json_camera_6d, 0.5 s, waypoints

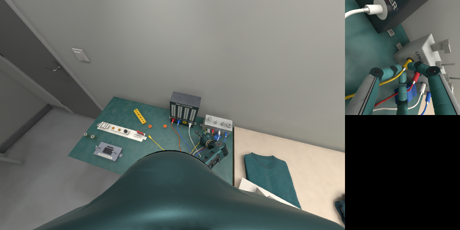R 254 134 867, 23 -32 92, 91 -26 -31, 13, tips 0 -11 153, 19 11 153, -10 6 153. Base. Camera 1651, 0 -55 -83
{"arm": {"position": [0.254, 0.134, 0.867], "rotation": [-0.337, -0.912, -0.235, 0.914, -0.257, -0.314], "gripper": 0.013, "thumb": [0.000, -0.011, 0.153], "index": [0.019, 0.011, 0.153], "middle": [-0.010, 0.006, 0.153]}, "base": [0.000, 0.000, 0.000]}

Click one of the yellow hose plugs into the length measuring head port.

{"arm": {"position": [0.254, 0.133, 0.867], "rotation": [-0.342, -0.908, -0.243, 0.910, -0.256, -0.325], "gripper": 0.000, "thumb": [0.000, 0.003, 0.147], "index": [0.003, 0.002, 0.146], "middle": [0.007, -0.004, 0.144]}, "base": [0.000, 0.000, 0.001]}
